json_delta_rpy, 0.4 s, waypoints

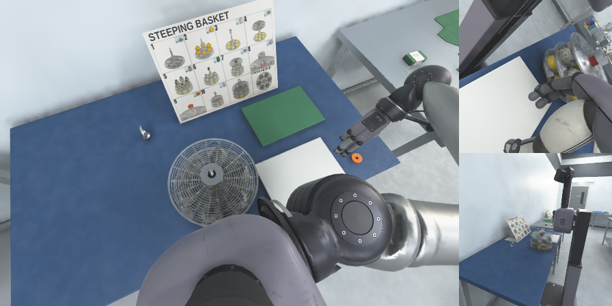R 177 -421 150, 0 0 -100, -14 99 1, 52, tips 13 8 104, 20 72 105, 5 72 105, -8 34 55. Base. Head -24 67. Camera 102 -26 645, 36 -16 -92, -41 -91 0

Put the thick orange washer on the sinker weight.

{"arm": {"position": {"x": -20.1, "y": -108.7, "z": -81.6}, "rotation": {"roll": -0.3, "pitch": 0.0, "yaw": -17.2}, "grip": 0.60, "thumb": {"thumb_x": 0.0, "thumb_y": 1.3, "thumb_z": 0.1}, "index": {"index_x": -0.4, "index_y": -1.2, "index_z": 0.0}, "middle": {"middle_x": 0.0, "middle_y": -2.8, "middle_z": 0.0}, "ring": {"ring_x": 0.0, "ring_y": 0.0, "ring_z": 0.8}}, "base": {"forward": 0.0, "left": 0.1, "turn_left": 0.0}}
